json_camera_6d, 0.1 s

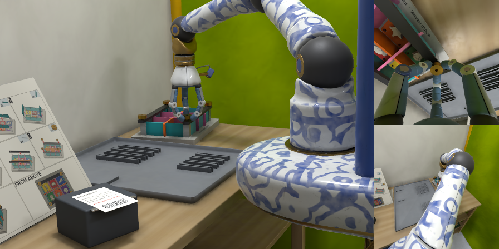R 0 -26 1822, 4 97 23, 10 23 -97, 21, tips 0 -19 146, 16 9 147, -16 9 146. Base. Camera 1286, -4 -97 -24
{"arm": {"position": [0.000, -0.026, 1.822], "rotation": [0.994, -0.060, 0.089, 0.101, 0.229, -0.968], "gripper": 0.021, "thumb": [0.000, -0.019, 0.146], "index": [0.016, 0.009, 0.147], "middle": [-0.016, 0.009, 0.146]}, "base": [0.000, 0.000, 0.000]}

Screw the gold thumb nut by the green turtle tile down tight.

{"arm": {"position": [0.000, -0.027, 1.822], "rotation": [0.995, -0.017, -0.093, -0.086, 0.237, -0.968], "gripper": 0.007, "thumb": [0.000, -0.012, 0.143], "index": [0.005, 0.003, 0.141], "middle": [-0.005, 0.004, 0.141]}, "base": [0.000, 0.000, 0.000]}
